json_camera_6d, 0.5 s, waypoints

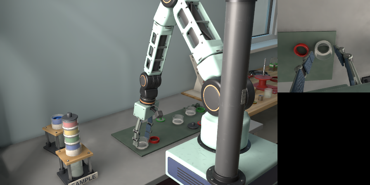R 14 200 1231, -11 89 44, -63 28 -72, 67. Base. Camera 1436, -3 -94 -34
{"arm": {"position": [0.014, 0.200, 1.231], "rotation": [0.767, 0.361, -0.530, -0.631, 0.278, -0.724], "gripper": 0.067}, "base": [0.000, 0.000, 0.000]}

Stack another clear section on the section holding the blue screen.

{"arm": {"position": [0.015, 0.207, 1.234], "rotation": [0.767, 0.362, -0.530, -0.632, 0.279, -0.724], "gripper": 0.055}, "base": [0.000, 0.000, 0.000]}
